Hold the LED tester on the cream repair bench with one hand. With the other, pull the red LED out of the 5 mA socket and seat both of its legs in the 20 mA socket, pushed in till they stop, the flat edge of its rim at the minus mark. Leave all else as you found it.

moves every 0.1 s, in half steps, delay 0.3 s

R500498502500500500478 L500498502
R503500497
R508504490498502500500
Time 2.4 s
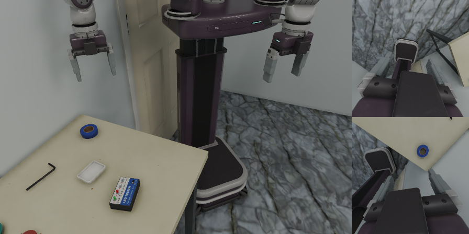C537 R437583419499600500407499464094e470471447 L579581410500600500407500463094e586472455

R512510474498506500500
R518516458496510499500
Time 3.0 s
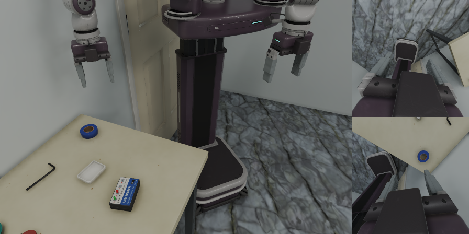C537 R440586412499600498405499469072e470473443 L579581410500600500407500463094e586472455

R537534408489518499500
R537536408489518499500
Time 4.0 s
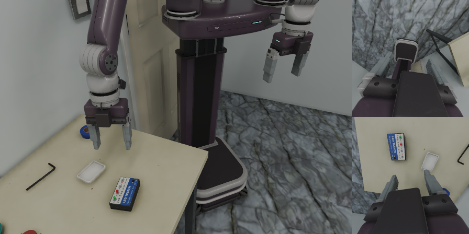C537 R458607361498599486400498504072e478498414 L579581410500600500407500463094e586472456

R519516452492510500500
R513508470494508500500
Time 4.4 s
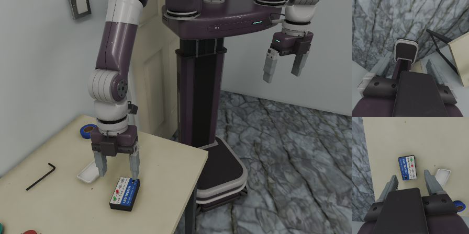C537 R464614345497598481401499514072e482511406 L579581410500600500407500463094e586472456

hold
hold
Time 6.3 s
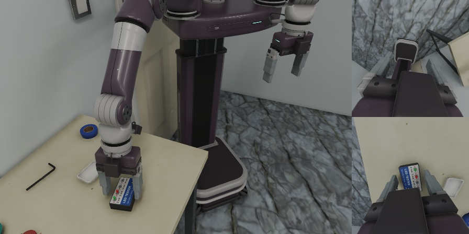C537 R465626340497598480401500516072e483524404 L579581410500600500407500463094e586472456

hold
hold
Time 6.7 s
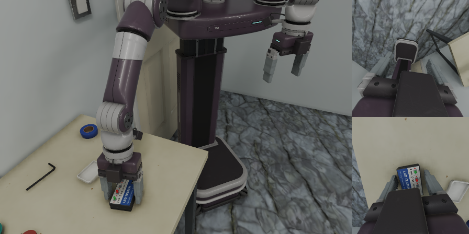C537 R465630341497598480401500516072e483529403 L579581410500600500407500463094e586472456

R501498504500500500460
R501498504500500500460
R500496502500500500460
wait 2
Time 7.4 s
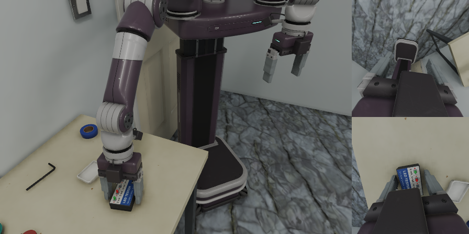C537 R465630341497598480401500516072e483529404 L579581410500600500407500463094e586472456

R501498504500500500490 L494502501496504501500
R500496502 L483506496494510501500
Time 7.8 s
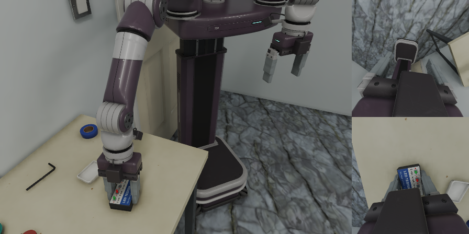C537 R465630341496598480401500516055e483529403 L578581410500600499407500464094e585472456

R504476507 L437526479477538508500
R512472515500492500500 L428526477474542511500
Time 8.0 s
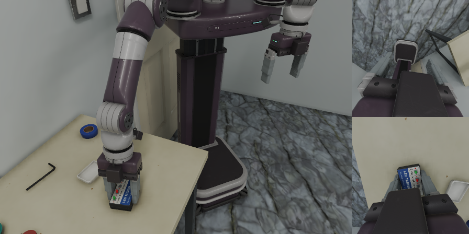C537 R465630341497598480401500516055e483529403 L577582409499600497406499467094e584472456

R526472529500482500500 L426526475472546511500
R541478547500474500500 L426526477472548511500
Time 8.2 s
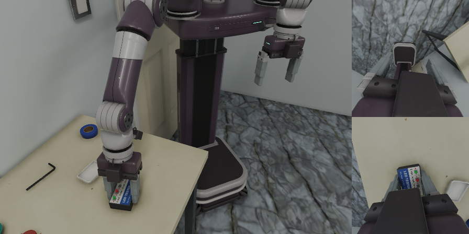C537 R465629341497598480401500516055e483528404 L571585407497600491403495478094e582473455

R553486565500464500500 L426526477472546511500
R562492573502458500500 L426526475470546512500
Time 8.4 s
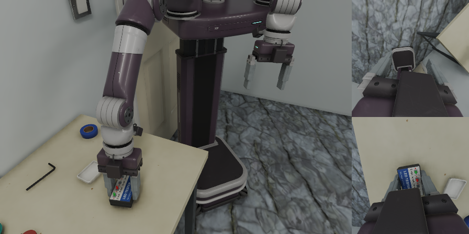C537 R466626342497598479401500514055e483524404 L563588404491598483401490494094e579476454

R565496577502456500500 L424524476470548512500
R563498577502456500500 L424524478470548512500
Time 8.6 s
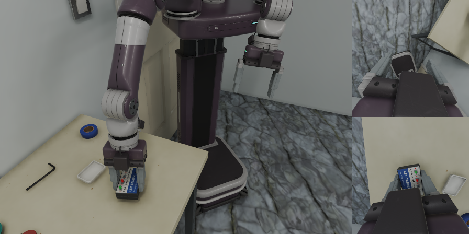C537 R470624346499598479400500505055e485518405 L555591401484596476402487514094e576479454

R562500573502458500500 L424524478470548512500
R553506565501462498500 L423524480472546511500
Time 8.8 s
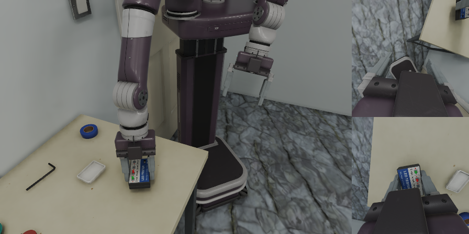C537 R476624354502598479401499489055e487512407 L546594398476592470406486532094e574486455

R541514549501472498500 L423522480472546513500
R524520531500482500500 L425520482472544513500
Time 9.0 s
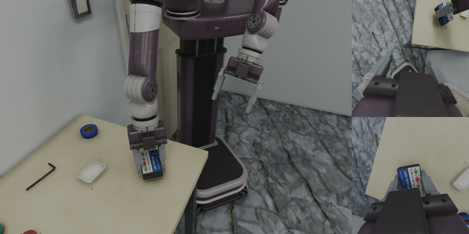C537 R483624362505598480404499473055e489509410 L538597395466588465414487550094e574495459

R512522515500492500500 L432520484474538511500
R506518509 L446516489480530509500
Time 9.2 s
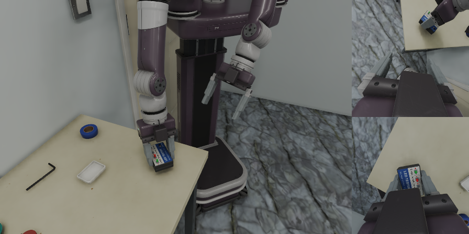C537 R489624369508598481409499459055e492507413 L529601393457583464425490565094e573505460

R501510504 L465510492487520507500
R500502502 L483504496491512504500e496522493
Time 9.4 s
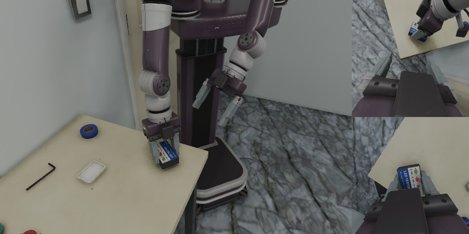C537 R492627372509598482412499453055e493509414 L521603390447577464437494578094e573514461

L494498501
hold
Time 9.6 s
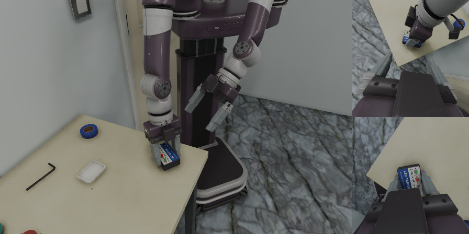C537 R493629373510598482412500452055e493511414 L514606389441573465447498585094e571522460

hold
L500498502
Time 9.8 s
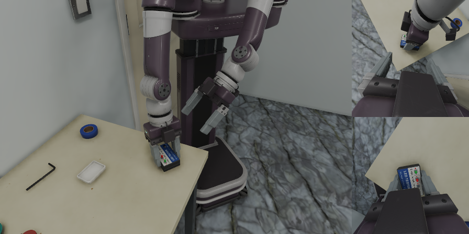C537 R492630373510598482412500452055e493512414 L512606388438571466452500587094e571524459

hold
hold
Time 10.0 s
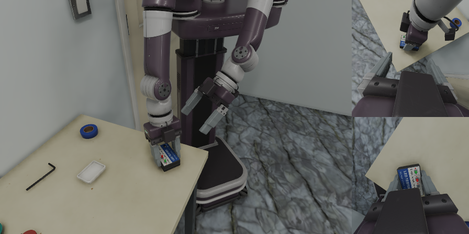C537 R493630373510598482412500452055e493512414 L512606388438571466452500588094e571524459

hold
L501496504
hold
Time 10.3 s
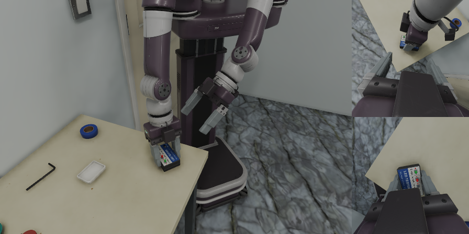C537 R493630373510598482412500452055e493512414 L512606388438571466452500588094e571524459

hold
L502498501
R501498504500500500518
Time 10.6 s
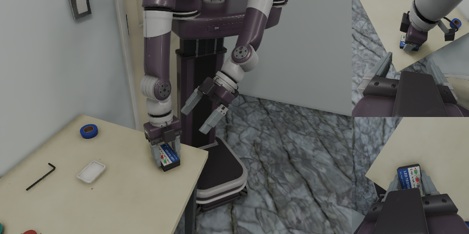C537 R493630373510598482412500452055e493512414 L512606388438570466452500588094e571524459

hold
R500498502
hold
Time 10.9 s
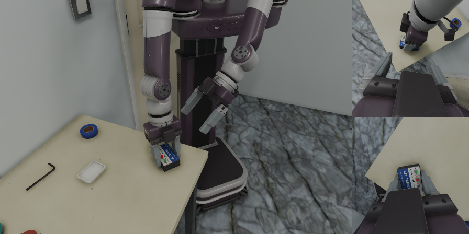C537 R493630373510598482412500452055e493512414 L512606388438571466452500588094e571524459

hold
R501492504
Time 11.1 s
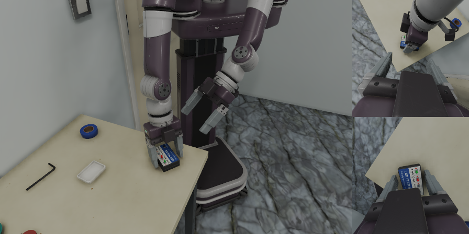C537 R493630373510598482412500452073e493512414 L512606388438571466452500588094e571524459

R503482503
R502468501
R500458502 L499500502
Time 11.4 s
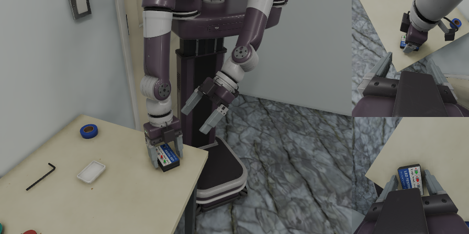C537 R492630373510598482412500452073e493512414 L512606388438571466452500588094e571524459

R499458502505498503500e499480504 L494506500e491502488
R497466503512498505500e503490503 L488516495e487508483
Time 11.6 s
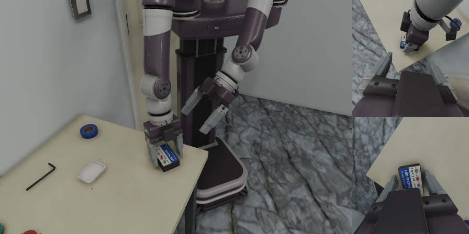C537 R493629373510598482412500452073e493510415 L512606388438571466452500588094e571524459

R495478503519500512500 L481526490
R492488502526500514500 L474532488
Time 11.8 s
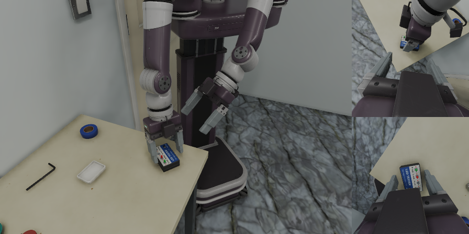C537 R493624373510598482412500452073e494506415 L512606388438571466452500588094e571524459

R490492502529500517500 L474534486500500500500
R489494505529500517500 L476534485
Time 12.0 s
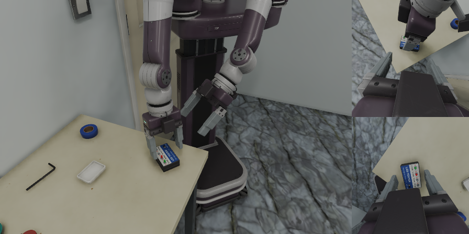C537 R492620373508599486413500451073e494504416 L510608387438571466452500588094e569525457

R487492505529500517500 L481524490
R489492505527500516500e508518483 L489514497e488512486
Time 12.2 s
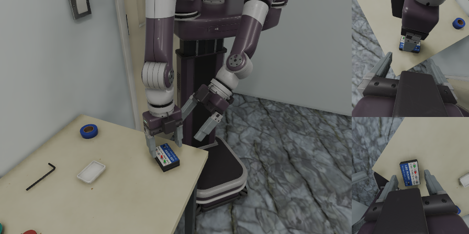C537 R491619373503600495413500451073e496504413 L507612386438571466452500588094e567529455

R493494504519500512500e506516484 L494504500e491500490
R497496503513500509500 L499498502e497500497
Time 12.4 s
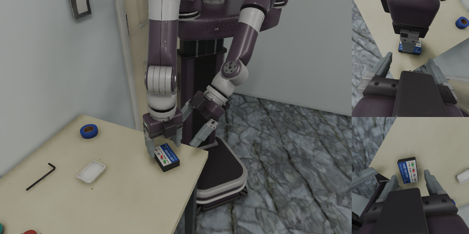C537 R490619373497600506413500451073e498505411 L505616384438571466452500588094e565533453

Le500502500
R500496502502500501500
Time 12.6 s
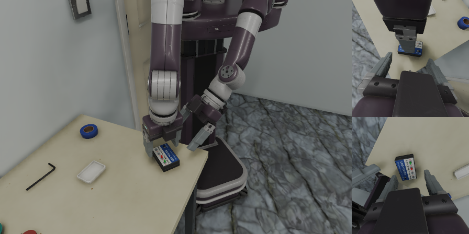C537 R488618374491598516413500452073e499508408 L503618383438571466452500588094e564535452

hold
hold
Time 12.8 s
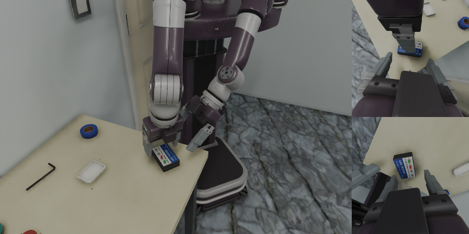C537 R488618374488597521413499452073e500510407 L503618383438571466452500588094e564535452

hold
hold
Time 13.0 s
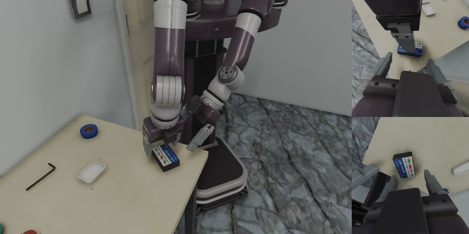C537 R488617374487597522413499452073e500510406 L503618383438571466452500588094e564535452

R500502502498500500460 L498504500
R500508502498500500460 L495512497
R499514502500500500462 L488522495
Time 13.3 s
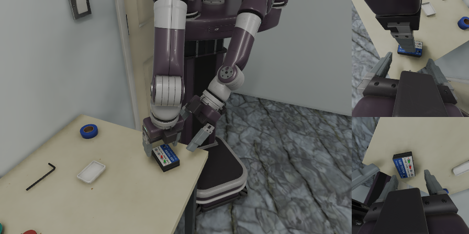C537 R488617374487597523413500452073e500510406 L503618383438571466452500588094e564535452

R498514500500502500500 L483528492
R498510500 L483530492
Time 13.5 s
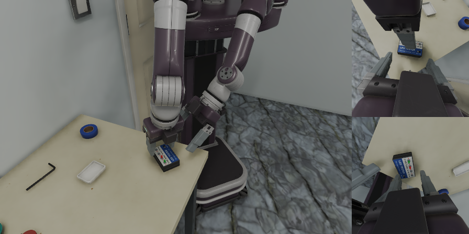C537 R488618374487597522413499452037e500510406 L502619382438571466452500588094e564535452

R500504502 L485524491
R501500504 L486518493
